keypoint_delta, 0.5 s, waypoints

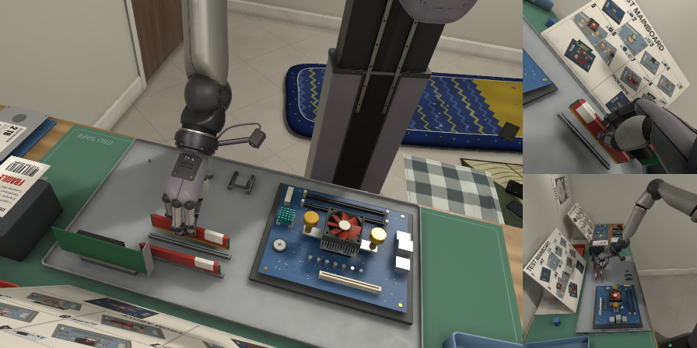R -81 498 355, -5 98 -18, -26 -18 -95, 2, tips 13 32 104, 20 48 105, 5 47 105, -8 36 48. Base. Camera 1361, 4 73 69, 100 -6 0

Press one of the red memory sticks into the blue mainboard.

R635432538498498489501499498t500506498i499497499m500498499r500499501 B500500500
